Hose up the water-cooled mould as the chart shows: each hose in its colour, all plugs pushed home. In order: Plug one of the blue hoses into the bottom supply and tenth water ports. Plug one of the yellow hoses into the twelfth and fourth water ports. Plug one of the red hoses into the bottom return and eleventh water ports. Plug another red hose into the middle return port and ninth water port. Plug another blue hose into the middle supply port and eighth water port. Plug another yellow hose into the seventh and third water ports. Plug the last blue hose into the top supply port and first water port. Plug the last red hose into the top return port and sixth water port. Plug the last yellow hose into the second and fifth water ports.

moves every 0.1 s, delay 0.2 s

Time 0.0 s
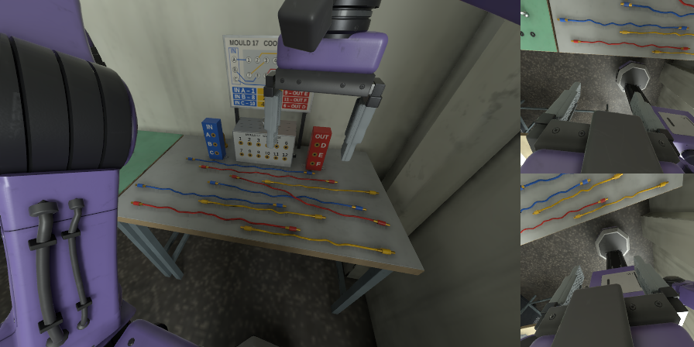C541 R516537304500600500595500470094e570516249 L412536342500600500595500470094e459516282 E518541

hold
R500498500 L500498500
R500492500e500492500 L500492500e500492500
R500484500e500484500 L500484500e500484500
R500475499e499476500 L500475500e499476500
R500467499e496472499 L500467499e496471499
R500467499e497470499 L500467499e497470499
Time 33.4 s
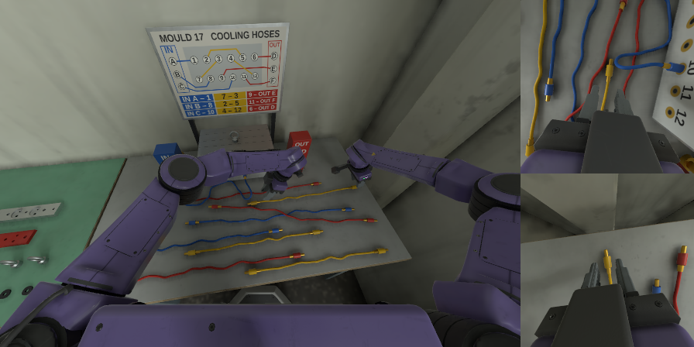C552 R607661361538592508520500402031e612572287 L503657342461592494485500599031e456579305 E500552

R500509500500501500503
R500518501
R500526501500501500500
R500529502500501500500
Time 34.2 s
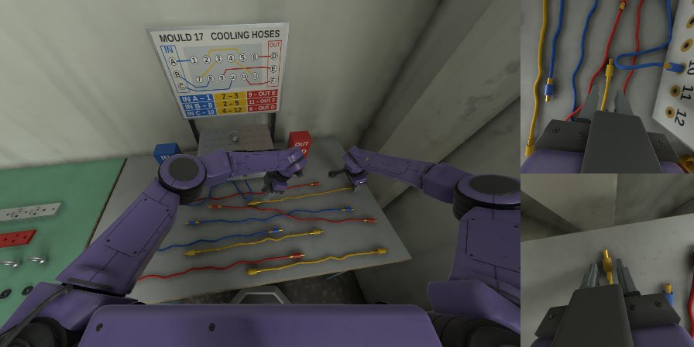C552 R608671362539592506517500402034e609576290 L503657342461592494485500599031e456579305 E500552

hold
hold
R500501500500500500466
hold
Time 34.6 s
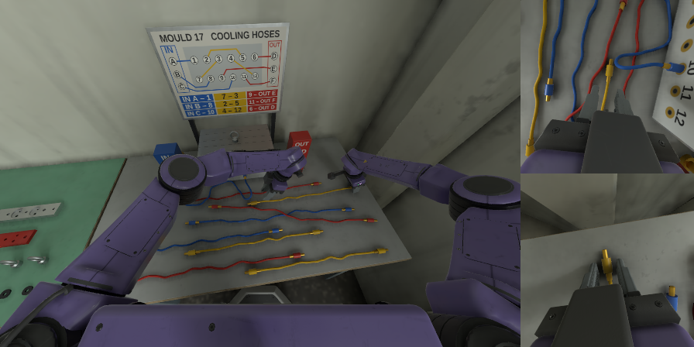C552 R608672362539592507517500402034e609578290 L503657342461592494485500599031e456579305 E500552

hold
hold
R500500500
R501493500
R504487500
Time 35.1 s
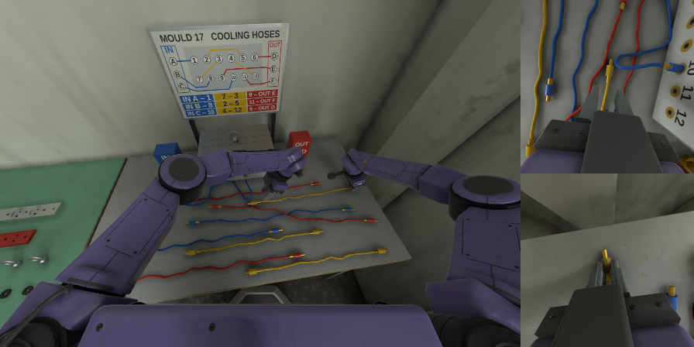C552 R608672362539592507517500402015e609578290 L503657342461592494485500599031e456579305 E500552

R514483501
R525483501
R531488501
R531493501
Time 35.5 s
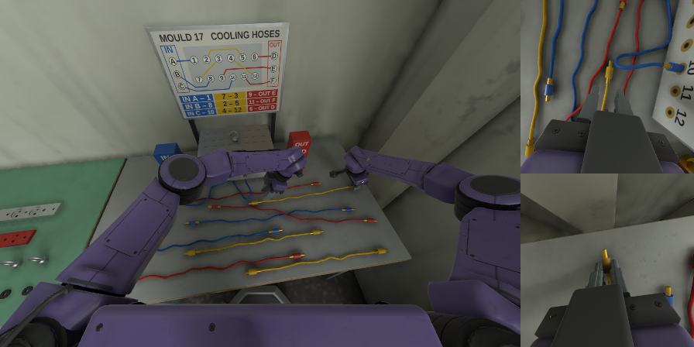C552 R610669362538592507518500402015e610576289 L503657342461592494485500599031e456579305 E500552

R524496501
R517498501
hold
R504499500
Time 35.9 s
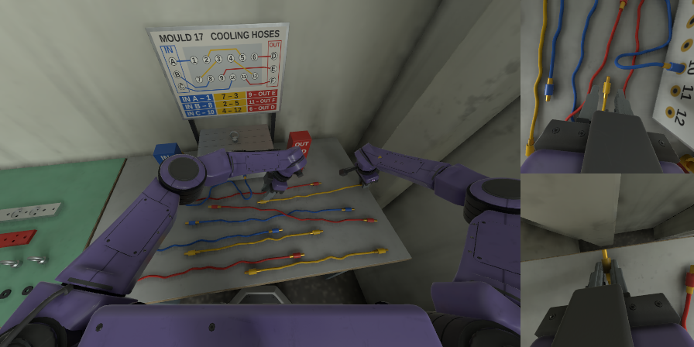C552 R619667362538592507517500402015e612575287 L503657342461592494485500599031e456579305 E500552

hold
hold
hold
hold
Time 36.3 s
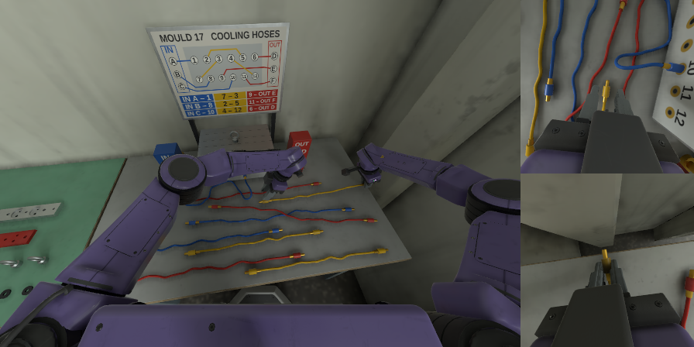C552 R620667362539592507517500402015e613575286 L503657342461592494485500599031e456579305 E500552

L502507501500499500503
L503516501
L505526502500498500500
L506532502500498499500
L504533502
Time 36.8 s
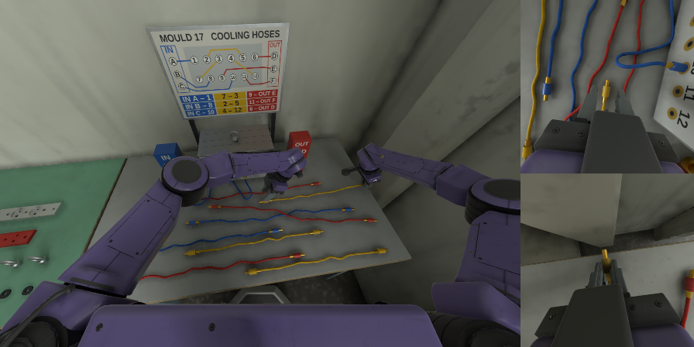C552 R620667362539592507517500402015e613575286 L504659342461592494484500599034e457581304 E500552

L503530501
L501523500
L500516499500500500500
L500510500
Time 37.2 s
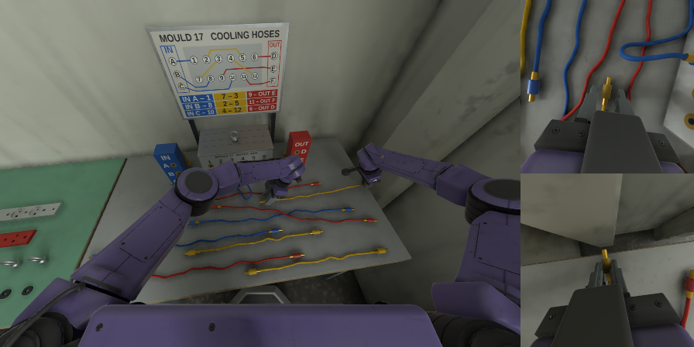C552 R620667362538592507517500402015e613575286 L505669343462592493482500598034e462588302 E500552

hold
L500502500
R500500500
hold
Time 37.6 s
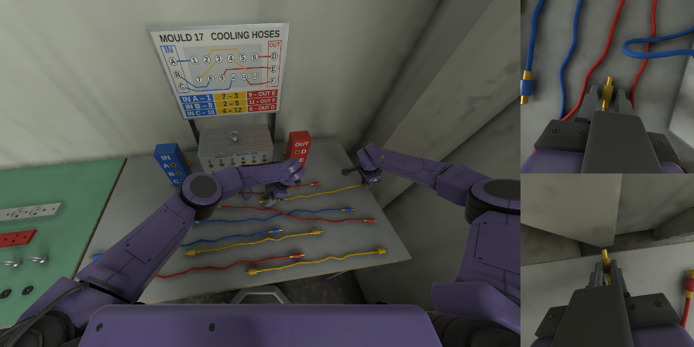C552 R620667362539592507517500402015e613575287 L505672343461592493482500598034e463591301 E500552

hold
L500501500500500500466
hold
hold
hold
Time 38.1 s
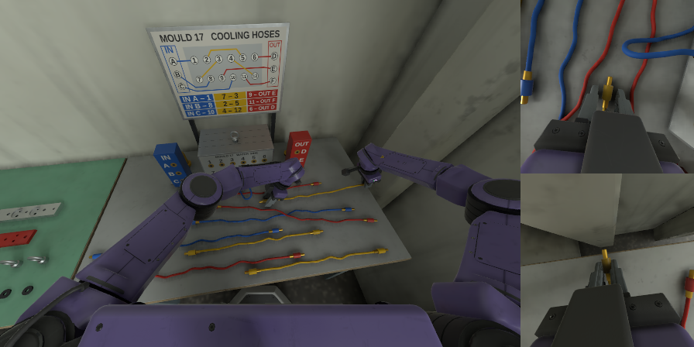C552 R620667362539592507517500402015e613575287 L505672343461592493482500598033e463591301 E500552

R496499501500498500500 L501496500
R490497501501495500500 L503488500
R480495501501490500500 L504476501500502500500
R469492500502485500500 L502465502501506500500
R460490499502480500500e506495494 L496463503501511500500
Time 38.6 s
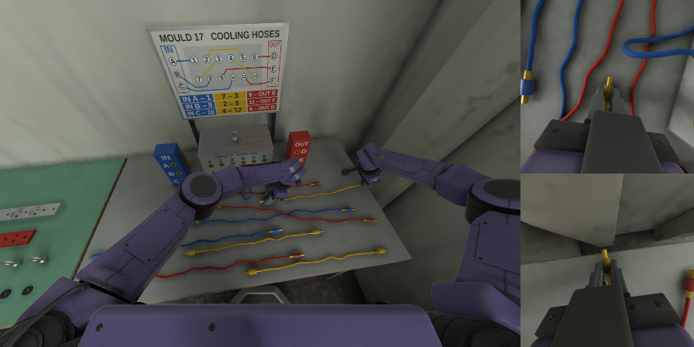C552 R619666362538592508519500402015e613575286 L505671343461592493482500598015e463590301 E500552

R454489500503477501500e506493493 L487471503502516500500
R450489500503476501500e505494494 L480480503502520501500
R449489501503475501500 L476487504502523501500
R448490501502475501500 L475489504502524500500
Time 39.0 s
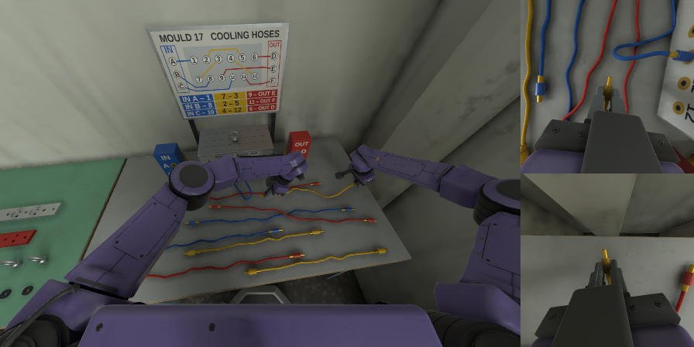C552 R609664363536592517537502407015e614573285 L505661344461592498492498600015e459582304 E500552

R448493500502475502500 L475490503502524500500
R447494500502475502500 L475491503502524500500
R446497499502475502500 L475491503502524500500
R446498500502475502500 L476490503502524500500
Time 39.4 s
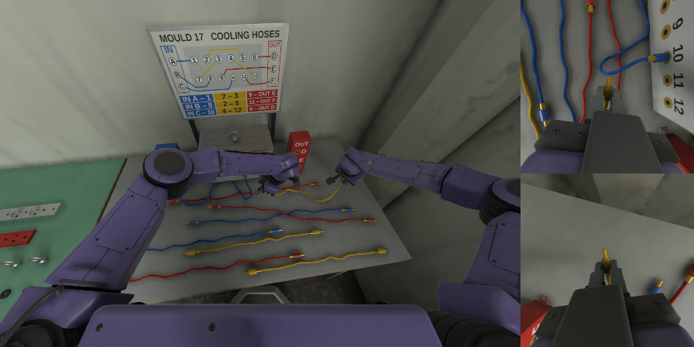C552 R593661363529591528561505421015e615571284 L498658345462592510517496598015e448576306 E500552

R446499499502474502500 L476490503502524499500
R446500499502474503500 L476490503502524499500
R446500499502475503500e492502508 L476491503502524499500
R445500498502475503500e490504510 L477491502502524499500
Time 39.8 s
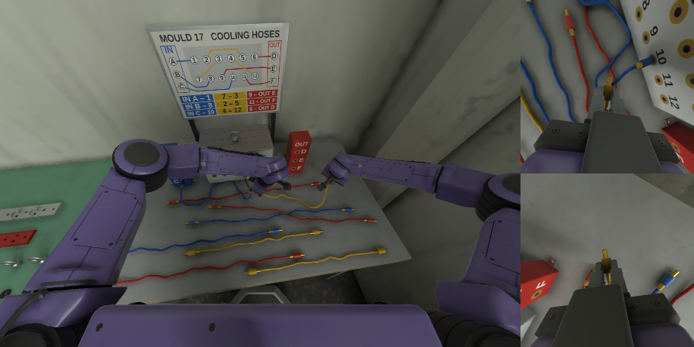C552 R576660363519591536580508440015e613570286 L490655346466591522542493590015e437570307 E500552

R445500498502475503500e490504510 L477490502502523499500
R445500498502474503500e488502511 L477490502502523499500
R446499498501475503500e488503511 L477490502502523498500
R443500497501475503500 L477491502502524498500
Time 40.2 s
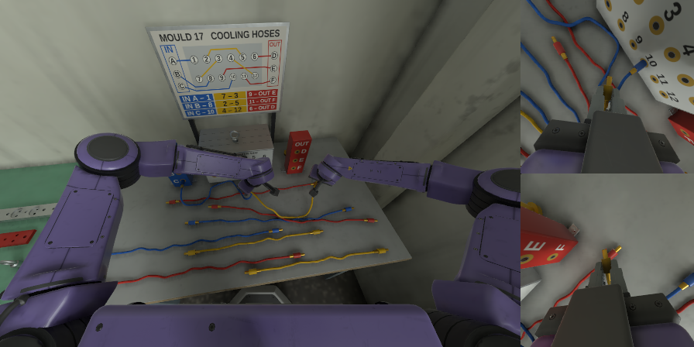C552 R561660362507591541591511461015e610570289 L484652347474591531562491578015e424565305 E500552

R439499497501475503500 L477490502502524498500
R433499497501477503500 L478491501502524498500e456497481
R429499496500480503500 L478491502502524498500
R426500496500485502500 L478491501501524498500
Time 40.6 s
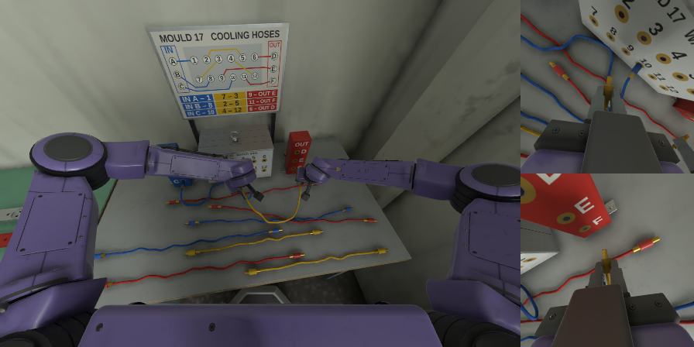C552 R542660362491590542599514491015e605571293 L475649348486591540581488557015e412562301 E500552

R425500496500488502500 L478491501501523498500
R433501501500492501500 L480491500501521497500
R446502509500494501500 L483492500501518497500
R463503514e470511512 L487494500501514498500
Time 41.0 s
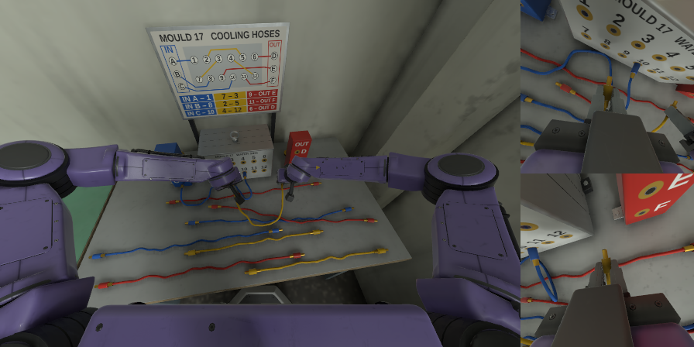C552 R519660361481590539598516509015e593572300 L469646348498590543593485534015e399562294 E500552

R480503515 L492496500500510499500
R491502512 L496498500500506500500
L498499500
hold
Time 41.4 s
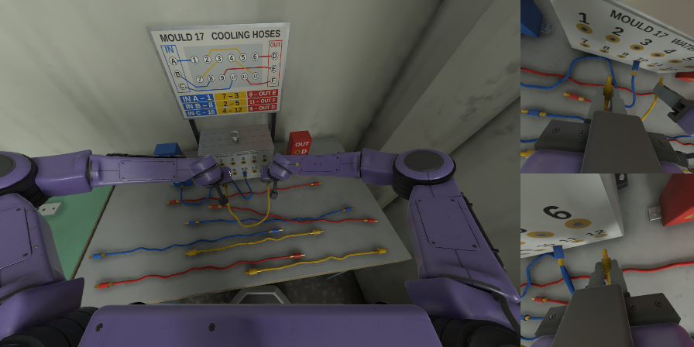C552 R505661364479590538598517514015e583575305 L464644348508590544597483517015e391562289 E500552

R500500501501500500500
hold
R500500500
hold
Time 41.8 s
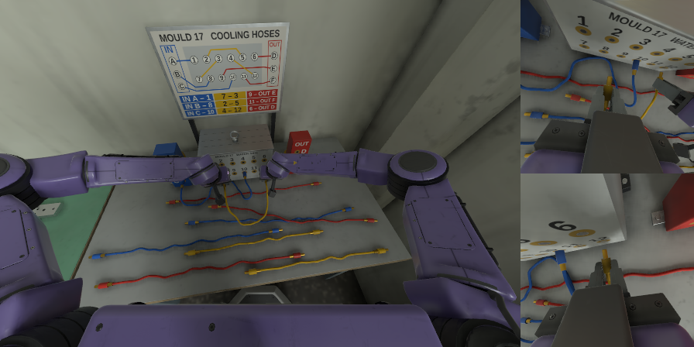C552 R504661366479590538597517514015e581576305 L463643348509590543597483515015e390562288 E500552

hold
R501499502499500500500
R501498504
R500498506498499500500
R500498506
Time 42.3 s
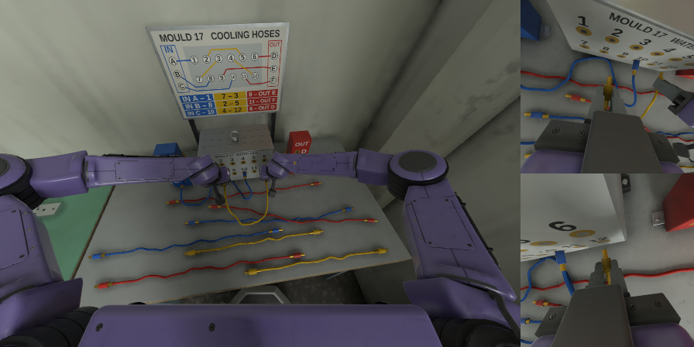C552 R504661366479590539597517514015e581576305 L463643348509590543597483515015e390562288 E500552

R500498507
R500499507
R499499509
R499500510
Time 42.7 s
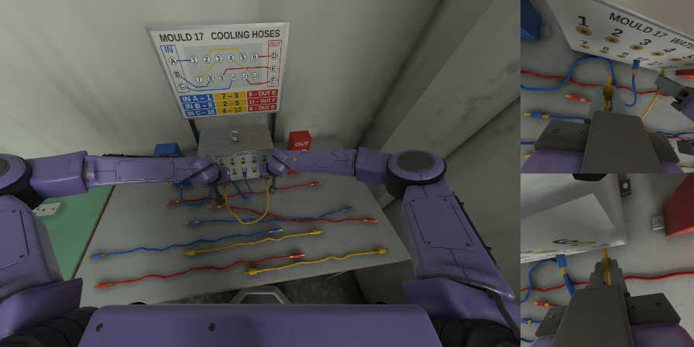C552 R504661368478590537597517515015e580576305 L463643348509590543597483515015e390562288 E500552

R498500510
R498500510
R498500511
R498500513
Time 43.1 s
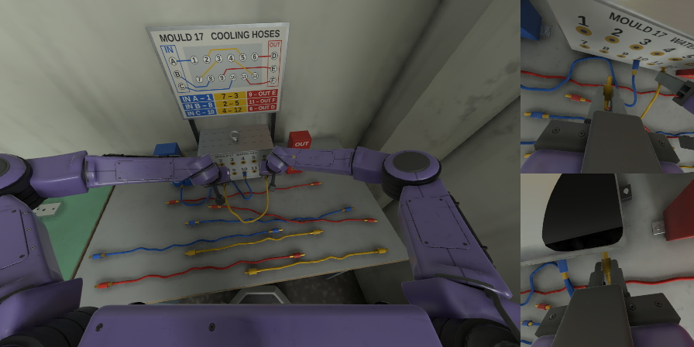C552 R504661371478591537597517515015e578577306 L463643349509590543597483515015e390562288 E500552

R498500512
R498500512
R498500513
R498500515
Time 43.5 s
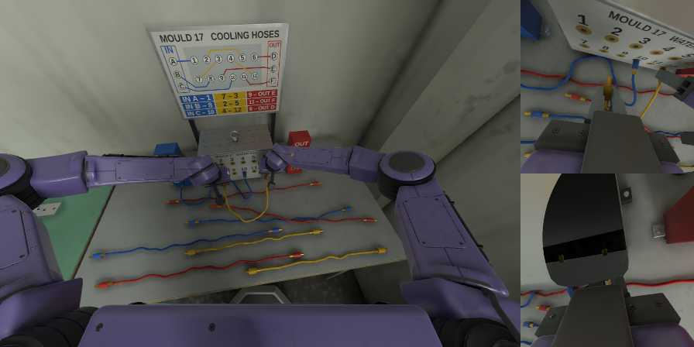C552 R504661373479591536597517515015e576577307 L463643349509590543597483515015e390562289 E500552

hold
hold
R499500507
R500500503
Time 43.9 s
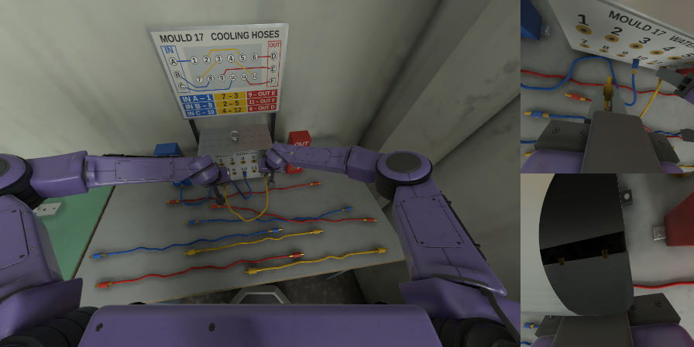C552 R503661374479591535597517515015e575578308 L463643349509590543597483515015e390562289 E500552

R500500500
R500500498
R500500499
R500500501
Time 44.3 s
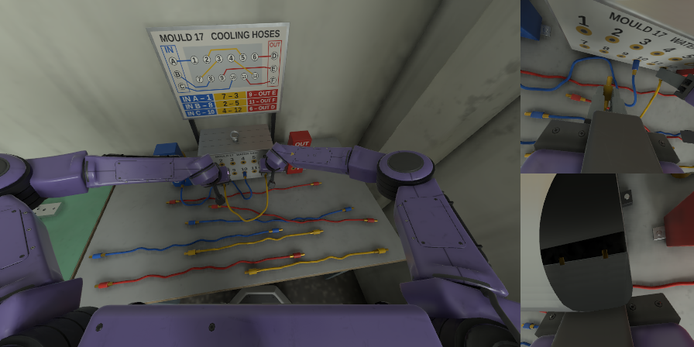C552 R504661373479591536597517515015e576577307 L463643348509590543597483515015e390562288 E500552

hold
hold
hold
hold
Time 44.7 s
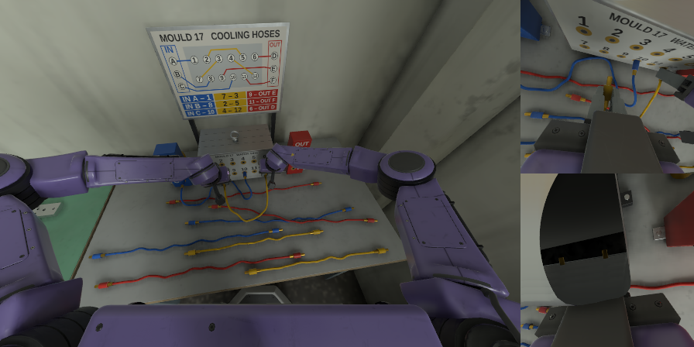C552 R504661373478590537597517515015e577577307 L463643349509590543597483515015e390562288 E500552

R500500501500500500516
hold
hold
hold
R500495497 L502499500
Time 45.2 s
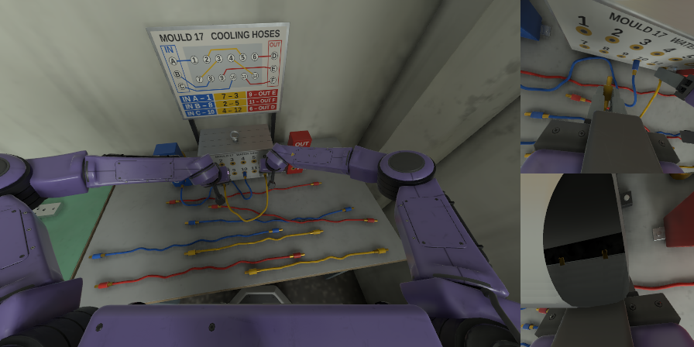C552 R504661374478590537597517515031e577577306 L463643348509590543597483515015e390562288 E500552

R501486492 L505499502
R509476486501502499500 L510499504
R521469480500506498500 L515499506
R537469476500511497500 L521498508
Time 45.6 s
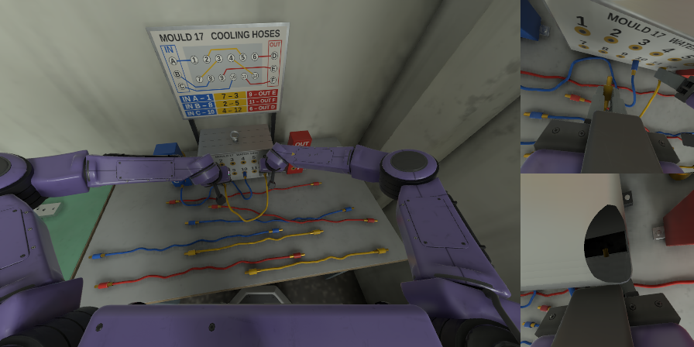C552 R504658372478590537597517515031e577576306 L464643349509590543597483515015e391562288 E500552

R554474474500517496500 L526498510
R566479474500521495500e544475478 L530497511
R573483474499524494500e546479474 L533497513
R576485474499525494500 L532498515
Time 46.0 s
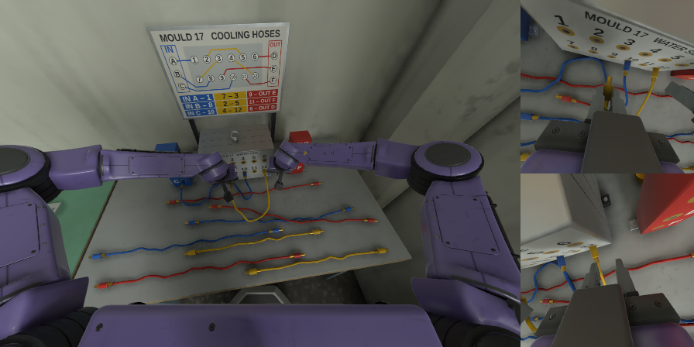C552 R516649365486591540599514503031e587568303 L470643351509590543597483515015e396561292 E500552

R577486474498525494500 L528499517
R577486473498525494500 L521500517
R576486472497525494500 L513501517
R570487474497523494500 L507502515
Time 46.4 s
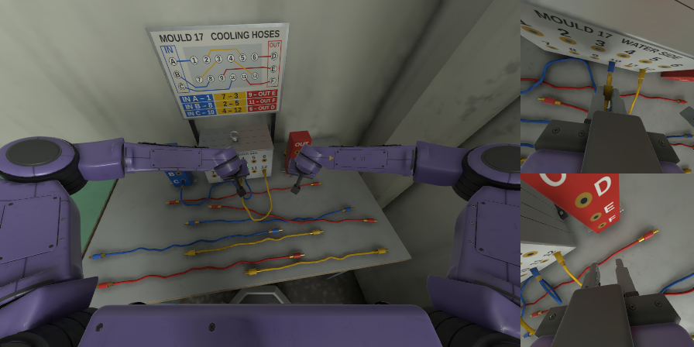C552 R539645358501591541597508478031e601562295 L480643356509590543597483515015e404561298 E500552

R561489477497520495500 L503501513
R548491482498516496500 L501501510
R534494487498512497500 L500501508
R522496492 L499501505
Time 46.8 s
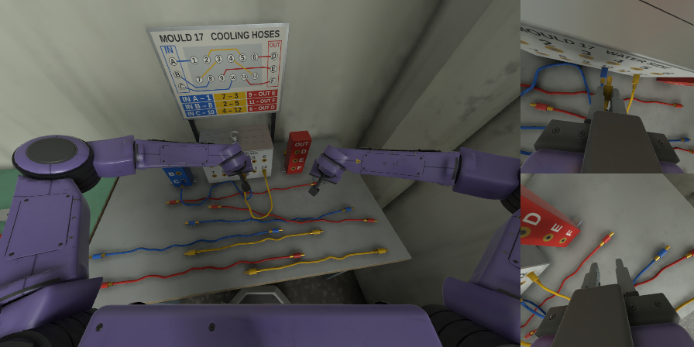C552 R558641351514592537590503458031e612558284 L482643361509590543597483515015e408563300 E500552

R511498496499504498500
L499500501
hold
hold
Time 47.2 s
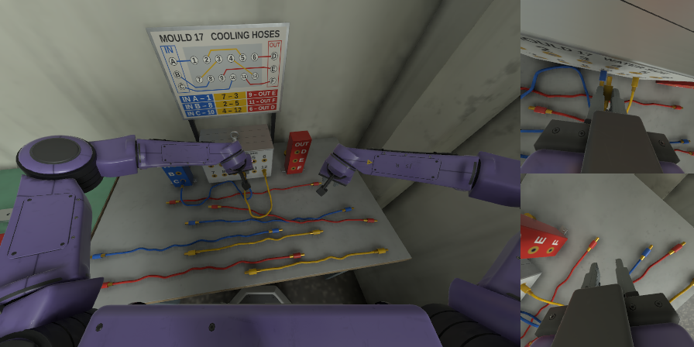C552 R567640347520592534586500448031e616557279 L482644363509590543597483515015e409563300 E500552

L499499503500501500500
L499499505
L499499507500502500500
L499499508
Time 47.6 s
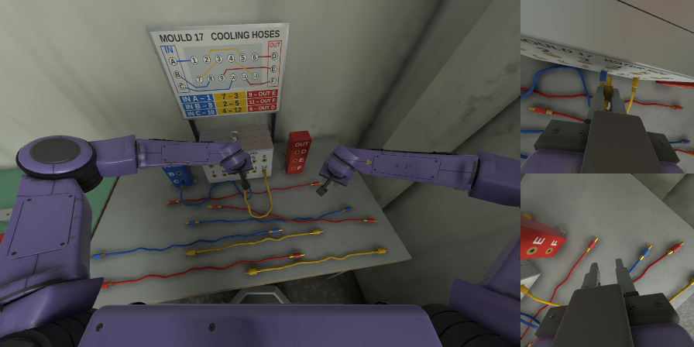C552 R567640347521592534585500448031e615557280 L482644363509590543597483514015e409563300 E500552

L499499508
L499499508
L499499509
L499500509
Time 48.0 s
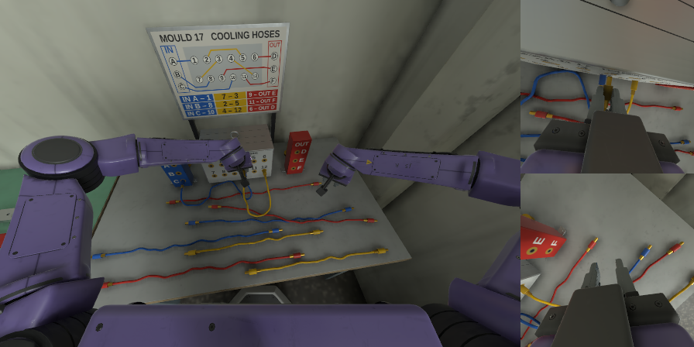C552 R567640347521592534585500448031e615557280 L482643365510590543598483513015e410563300 E500552

L498500510
L498500511
L498500512
L498500513
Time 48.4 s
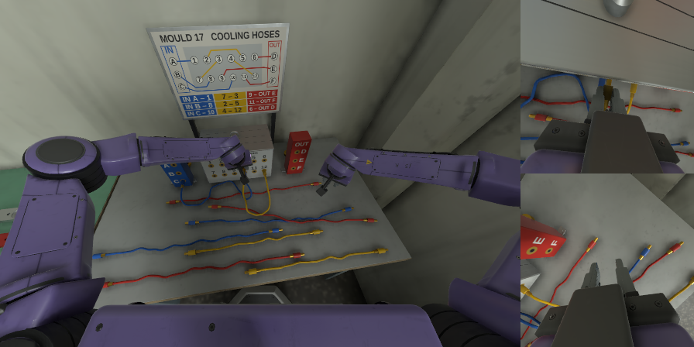C552 R567639348521592534585500448031e615557280 L481643368510590542598483513015e410564301 E500552

L498500512
L497500513
L497500515
L497500516
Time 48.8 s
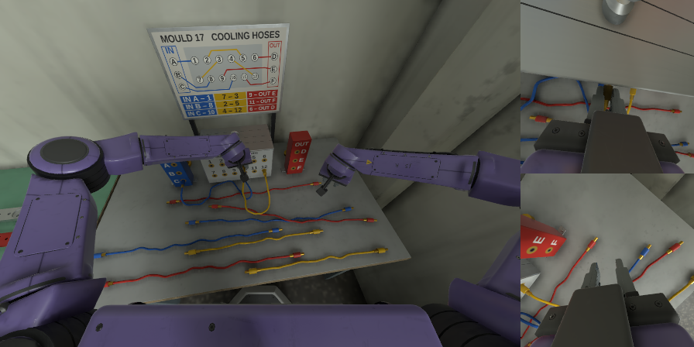C552 R567639348521592534585500448031e615557281 L481643370510590541598483513015e411565303 E500552

R500502503
L498500511
L498500508
L499500504
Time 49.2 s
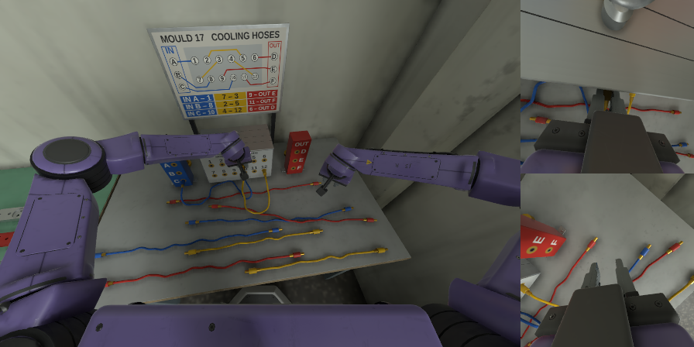C552 R567639348521592534585500448031e615557281 L481643371510591541598483513015e412565303 E500552

L499500501
L500500499e496503499
L499500501e496504499
L499500502e499502500
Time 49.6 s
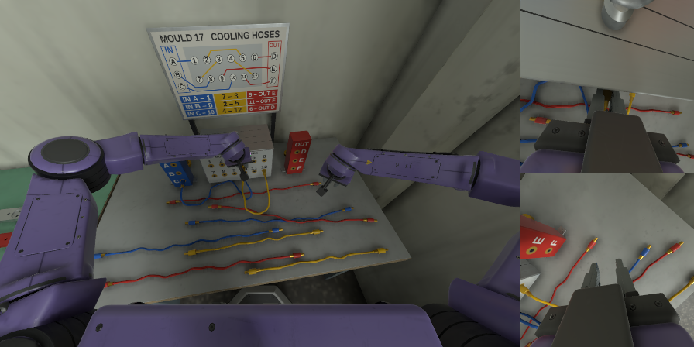C552 R567640347521592534585500448031e615557280 L481643370510590542598483513015e411564302 E500552

Le499502500
Re502503499
hold
hold
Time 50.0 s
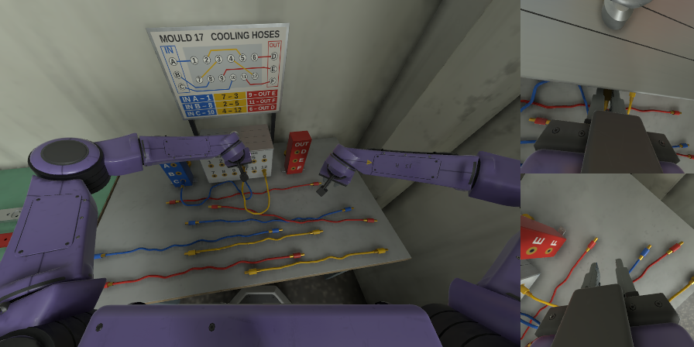C552 R567640347521592534585500448031e615557280 L481643370510590542598483513015e411565302 E500552

hold
hold
R500500501500500500497 L499500502500500500516
hold
hold
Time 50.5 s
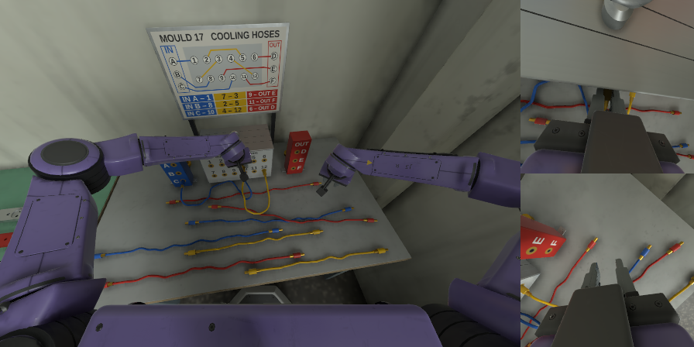C552 R567640347521592534585500448031e616557280 L481643370510590542598483513015e411566302 E500552

hold
R500500500500501500500 L501495497
R500501501500502500500 L501487493
R499503503500504500500 L497478487500497500500
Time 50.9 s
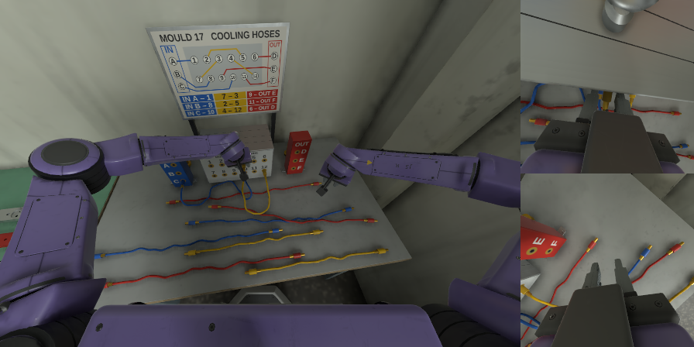C552 R567640347521592534585500448028e616557279 L481643371510590542598483513031e411566301 E500552

R499506505500506500500 L488473482500493500500
R499508506500509500500 L476475480500487501500
R499510508500511500500 L462484481499482502500
R498511509500513500500 L453492483499478503500
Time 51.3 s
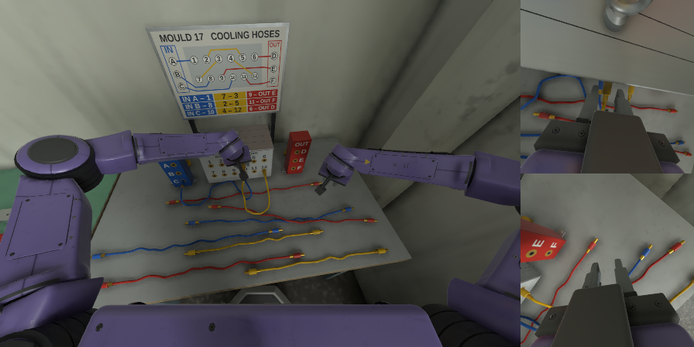C552 R567640348522592533584500445028e615557281 L480638367509590543597483515031e408562300 E500552

R498512511500514500500 L448497484498475503500
R498513511500514500500 L446500484498474503500
R498513511500515500500 L445500484498473503500
R499513511500515500500 L445500483498473503500
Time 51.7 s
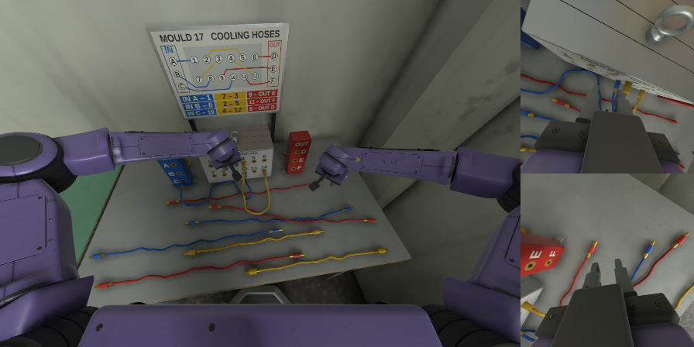C552 R567644351526592529576500435028e611558286 L467634362498590543592485535031e402557295 E500552

R498512511501515500500 L445500483498473503500
R498512511501514500500 L445500483498474502500
R498513511500514500500 L445501483497474502500
R498513511500514500500 L445501483497473502500e480500482
